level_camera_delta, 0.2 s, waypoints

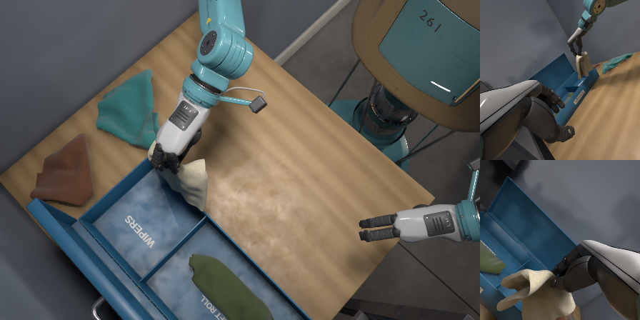R -115 696 204, -24 93 -29, -58 -38 -72, 1, tips 13 36 126, 22 50 126, 3 53 127. L 256 731 102, -37 93 7, 90 34 26, 40, tips 15 -19 124, 22 -74 125, 4 -75 125. Base. Camera 1773, 1 96 29, 100 -1 0

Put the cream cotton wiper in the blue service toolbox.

R483500489497502502499t504522492i498488495m501491496 L500500500500500500501t500499500i500500500m500500500 B500500500
